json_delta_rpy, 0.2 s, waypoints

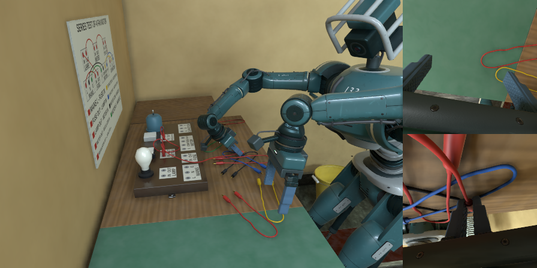R 431 -189 18, -61 -21 -77, 32 -95 0, 11. L 443 358 174, 19 -1 -98, 0 -100 1, 110. Base. Camera 644 975 595, -5 -92 -38, -100 7 -5

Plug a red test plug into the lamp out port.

{"right": {"position": {"x": 27.5, "y": 2.5, "z": 57.3}, "rotation": {"roll": 2.3, "pitch": -10.4, "yaw": -0.3}, "grip": 0.00}, "left": {"position": {"x": 0.7, "y": -0.7, "z": -0.4}}, "base": {"forward": 0.3, "left": -0.3, "turn_left": 0.0}}
